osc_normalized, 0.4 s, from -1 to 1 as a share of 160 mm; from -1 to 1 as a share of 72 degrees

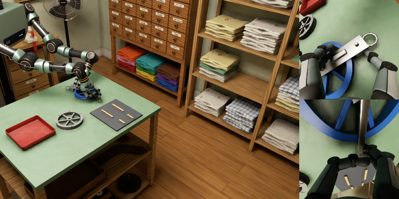R 723 -124 22, 28 8 -96, 53 82 23, 0, tips 0 28 105, 12 36 147, -12 42 147. L 560 -28 37, -24 -71 -66, -71 59 -37, 76, tips 0 48 146, 12 -44 146, -12 -47 146. Base. Camera 1432 -1555 1087, -19 81 -56, 97 25 4

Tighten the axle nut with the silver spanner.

[-0.070, -0.062, 0.001, 0.047, 0.051, -0.101, 1.00, 0.000, -0.003, -0.014, 0.000, -0.055, -0.006, 0.000, -0.021, 0.000, 0.005, 0.002, 0.000, 0.000, 0.000, 0.000, 0.03, 0.000, -0.007, -0.001, 0.000, 0.000, 0.000, 0.000, 0.007, 0.006, 0.001, 0.000, -0.001]
